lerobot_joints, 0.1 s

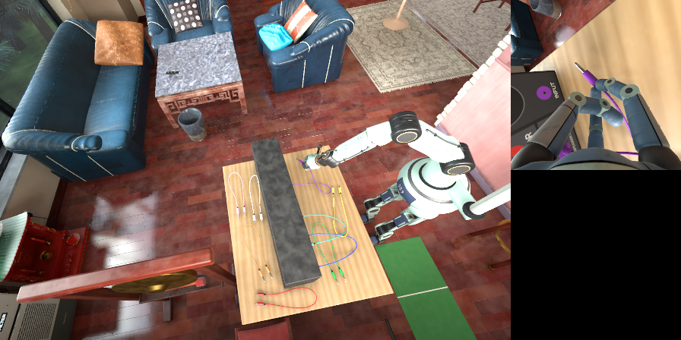R joints 18 44 94 -74 22 -73, 583 -296 48, 32 -51 -80, -44 67 -60, 13, tips 0 28 99, 7 4 146, -7 4 146. Torso joints 304. Base. Camera 918 402 1254, -2 -51 -86, -98 20 -9
{"j1.pos": 18.0, "j2.pos": 44.1, "j3.pos": 94.5, "j4.pos": -74.4, "j5.pos": 21.8, "j6.pos": -72.8, "grip.pos": 9, "thumb_x.pos": 0.0, "thumb_y.pos": 27.7, "thumb_z.pos": 99.5, "index_x.pos": 6.9, "index_y.pos": 4.1, "index_z.pos": 145.8, "middle_x.pos": -6.6, "middle_y.pos": 3.7, "middle_z.pos": 145.7, "t1.pos": 304.4, "forward.pos": 0.0, "left.pos": 0.0, "turn_left.pos": 0.0}

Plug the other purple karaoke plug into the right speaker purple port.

{"j1.pos": 18.0, "j2.pos": 43.5, "j3.pos": 94.6, "j4.pos": -72.9, "j5.pos": 22.0, "j6.pos": -74.5, "grip.pos": 12, "thumb_x.pos": 0.0, "thumb_y.pos": 27.8, "thumb_z.pos": 99.4, "index_x.pos": -9.4, "index_y.pos": 2.1, "index_z.pos": 136.8, "middle_x.pos": 10.2, "middle_y.pos": 2.4, "middle_z.pos": 136.3, "t1.pos": 304.4, "forward.pos": 0.1, "left.pos": 0.0, "turn_left.pos": 0.0}
